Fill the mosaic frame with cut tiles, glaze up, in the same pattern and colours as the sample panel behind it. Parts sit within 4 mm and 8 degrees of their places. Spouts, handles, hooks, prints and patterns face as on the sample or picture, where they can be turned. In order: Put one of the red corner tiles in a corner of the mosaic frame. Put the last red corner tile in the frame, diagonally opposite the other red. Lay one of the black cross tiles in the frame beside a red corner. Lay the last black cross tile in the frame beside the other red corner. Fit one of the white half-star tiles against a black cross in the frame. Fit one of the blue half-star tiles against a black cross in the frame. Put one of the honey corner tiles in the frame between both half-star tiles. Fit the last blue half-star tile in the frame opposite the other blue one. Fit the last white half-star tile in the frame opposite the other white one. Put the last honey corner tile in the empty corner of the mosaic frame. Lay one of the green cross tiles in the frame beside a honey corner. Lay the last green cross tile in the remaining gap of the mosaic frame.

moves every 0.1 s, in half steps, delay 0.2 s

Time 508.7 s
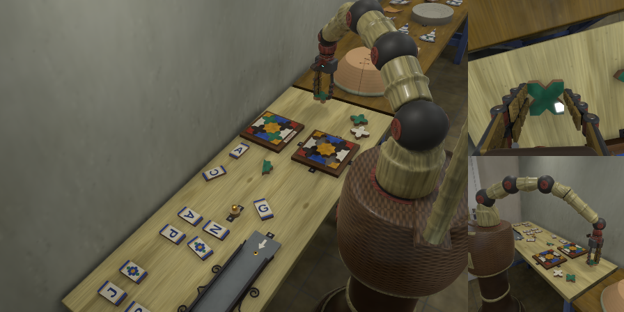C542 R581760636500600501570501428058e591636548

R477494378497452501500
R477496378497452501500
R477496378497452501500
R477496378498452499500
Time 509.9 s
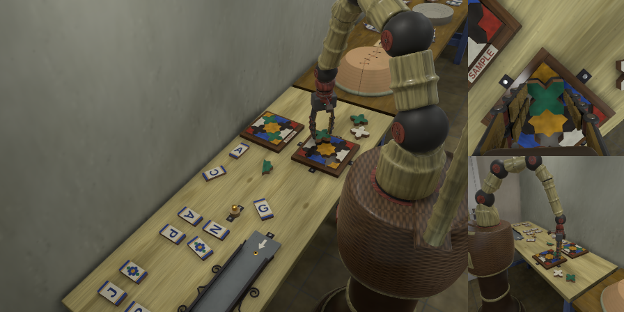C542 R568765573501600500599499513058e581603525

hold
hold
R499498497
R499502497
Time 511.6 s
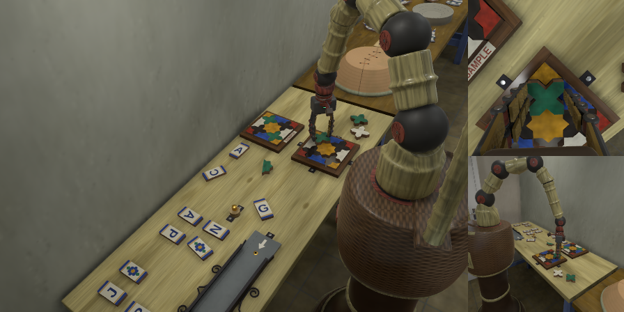C542 R568768573500600500599500515058e580606527

R501510498
R501508498
R501500498
hold
hold
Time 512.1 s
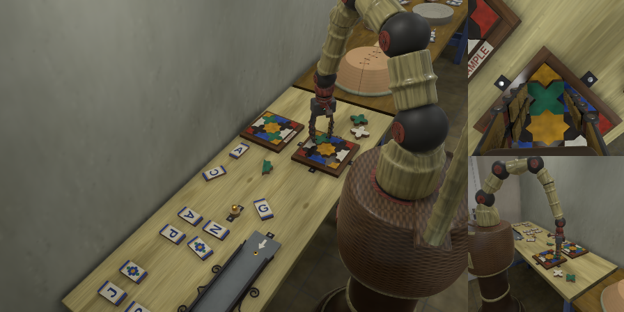C542 R568770573500600500599500515058e580608528

R501498498500500500510
R501498498500500500508
hold
hold
hold
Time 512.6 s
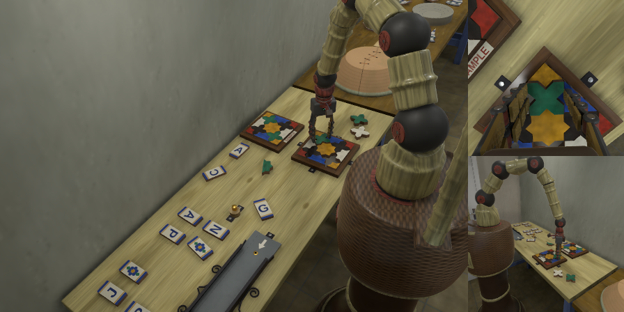C542 R568770573500600500599500515058e580608528

hold
R502488496
R502474496
R514458508
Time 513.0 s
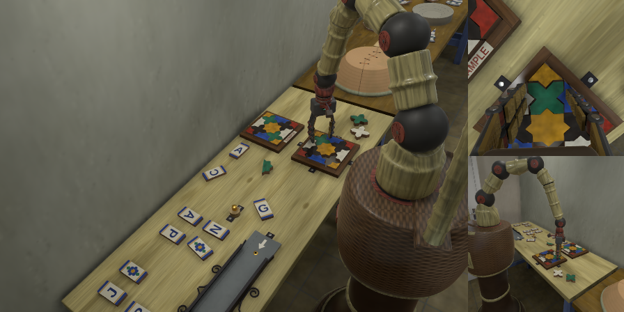C542 R568770573500600500599500515066e580608528

R539448521
R568454542499502502511
R593474559
R608490570500502500500
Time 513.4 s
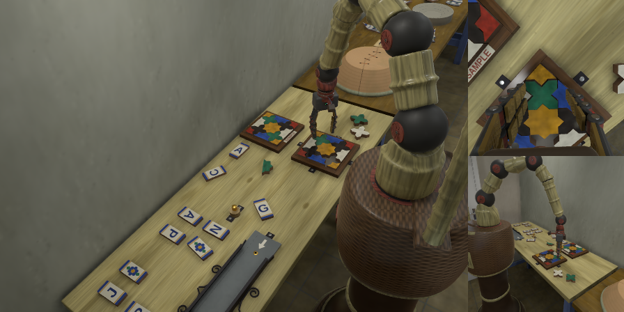C542 R572763575500600500599500515066e583603525

R613496573
R612500570
R612504570501502498500
R599514561
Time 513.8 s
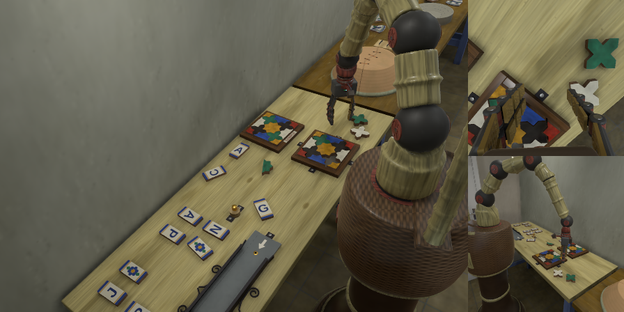C542 R593760590499600499599501513073e597605530

R576528548
R547534528
R521526511
R505514503
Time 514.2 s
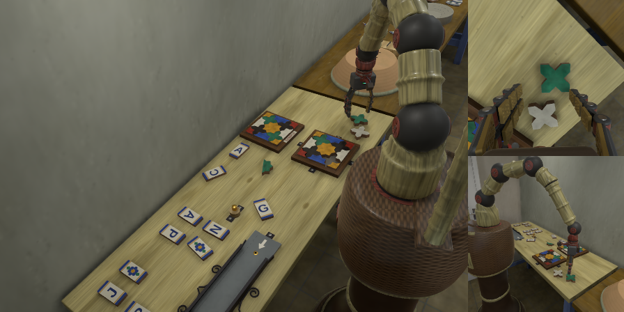C542 R614764603499600499599501512077e609614537

hold
hold
hold
hold
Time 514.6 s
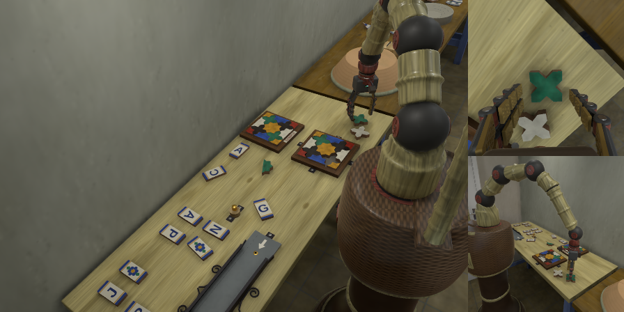C542 R617768605500600499599500513077e611618539

R504506497
R504516497
R502522496
R501520498
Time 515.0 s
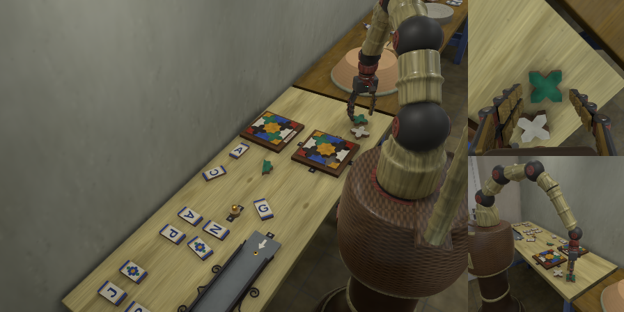C542 R617769605500600500599500513077e611618539

R501514498
R501504498502502501477
hold
hold
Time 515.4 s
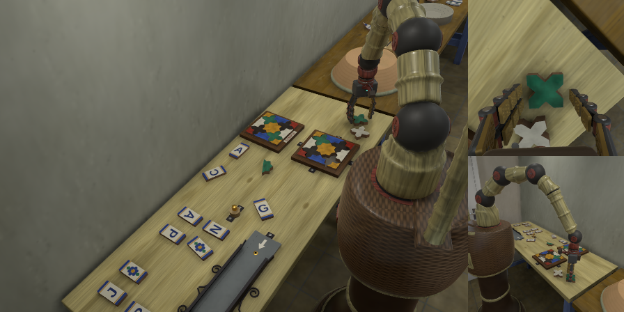C542 R617774605500600500599500512077e611622540

R502498496
hold
hold
hold
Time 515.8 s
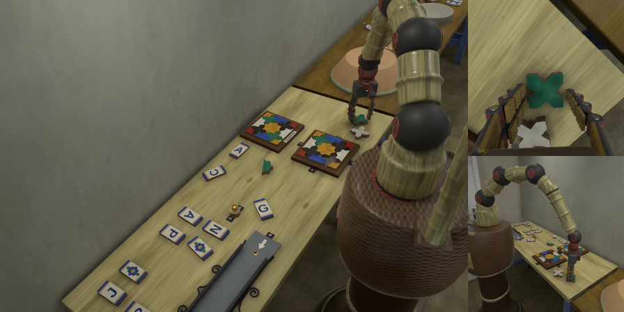C542 R617774605500600500599500512062e611622540

hold
R499496497500500500494
hold
R502494496
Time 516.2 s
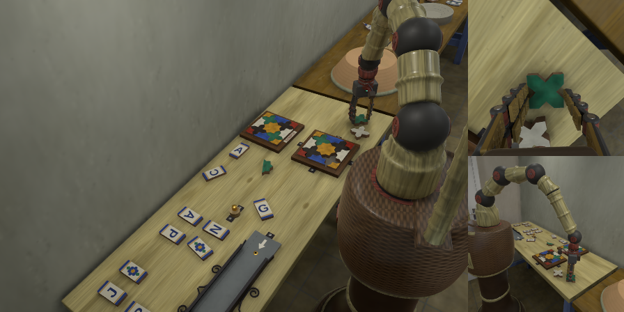C542 R617774605500600500599500512058e611622540

R502482496
R500464496
R493440487
R482426470500498500500
